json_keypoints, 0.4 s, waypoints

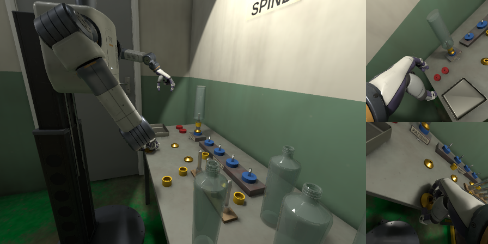R 256 118 716, 2 0 -100, 100 0 2, 26, tips 16 18 108, 16 74 107, 6 43 64, -10 41 58, -21 40 52. L 359 420 1032, 0 0 -100, -100 0 0, 70, tips 15 -4 124, 23 -89 125, 7 -90 125, -10 -40 66, -21 -39 59. Base. Camera 304 -748 1166, 15 94 -30, 99 -15 4
{"right": {"points": [253.4, 117.2, 836.3, 232.8, 117.6, 715.9, 278.9, 117.8, 716.8], "thumb": [15.8, 17.5, 107.8], "index": [16.4, 74.0, 107.3], "middle": [6.3, 43.5, 63.8], "ring": [-9.6, 40.6, 57.7], "little": [-21.3, 39.9, 52.4]}, "left": {"points": [358.8, 420.0, 1152.2, 313.8, 420.0, 1032.2, 404.1, 419.9, 1032.3], "thumb": [14.8, -4.1, 124.2], "index": [23.4, -89.2, 125.5], "middle": [6.6, -89.7, 125.3], "ring": [-9.8, -40.1, 65.8], "little": [-21.2, -38.8, 59.4]}, "base": [0.0, 0.0, 0.000]}

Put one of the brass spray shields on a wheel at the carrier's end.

{"right": {"points": [269.7, 116.7, 873.1, 257.3, 117.1, 752.8, 287.1, 117.2, 753.5], "thumb": [18.1, 34.5, 102.3], "index": [18.4, 61.1, 103.1], "middle": [6.3, 44.5, 62.8], "ring": [-9.7, 40.9, 57.1], "little": [-21.0, 40.1, 52.2]}, "left": {"points": [359.6, 420.1, 1152.0, 314.4, 420.0, 1031.9, 405.0, 419.9, 1032.0], "thumb": [14.8, -3.9, 125.0], "index": [23.4, -89.0, 125.5], "middle": [6.6, -90.2, 125.7], "ring": [-9.8, -40.0, 65.8], "little": [-21.1, -38.8, 59.2]}, "base": [0.1, 0.0, 0.000]}
